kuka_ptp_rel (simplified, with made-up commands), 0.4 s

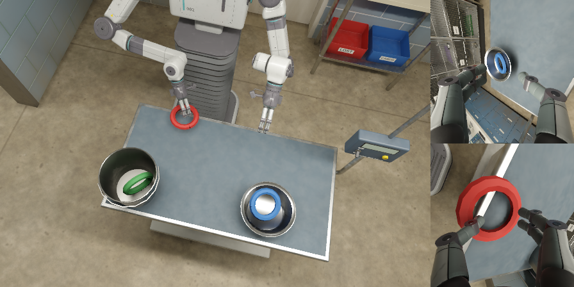R joints 37 38 -81 123 20 -71 50, 417 -20 61, 39 28 -88, 72 51 48, 57, tips 0 -40 145, 12 35 146, -12 35 146. L joints 21 24 -5 129 22 -105 20, 545 345 324, 64 0 -77, -77 -1 -64, 54, tips 0 37 146, 12 -34 147, -12 -35 146. Torso joints 403. Camera 1160 231 1445, -40 -4 -91, -22 97 5

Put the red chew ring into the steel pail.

R: PTP_REL {A1 -12.39, A2 9.33, A3 -1.54, A4 5.89, A5 -26.88, A6 13.34, A7 9.24}
R: GRIP(54.3)
R: SET_thumb({thumb_x 0.0, thumb_y 2.3, thumb_z -1.0})
L: GRIP(54.4)
